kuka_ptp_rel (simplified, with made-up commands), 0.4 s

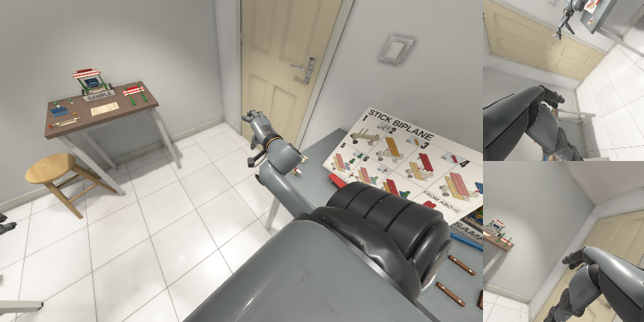R joints -27 19 3 140 -21 -39 42, 477 -381 219, 68 -20 -71, 66 -27 70, 96, tips 17 -13 122, 29 106 123, 6 107 125, -18 107 121. L joints -52 92 57 135 110 -37 -52, 480 302 284, 54 6 -84, -31 94 -13, 96, tips 17 13 122, 29 -106 123, 6 -107 125, -18 -107 121. Torso joints 637. Base. Camera 112 -48 609, 52 -41 -75, -62 -78 0

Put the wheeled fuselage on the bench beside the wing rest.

R: PTP_REL {A1 -0.26, A2 -0.02, A3 0.09, A4 0.20, A5 0.03, A6 0.13, A7 -0.02}
L: PTP_REL {A1 0.08, A2 -0.03, A3 0.01, A4 -0.01, A5 0.03, A6 -0.01, A7 0.00}
SET_base({forward -102.7, left 2.8, turn_left -3.23})
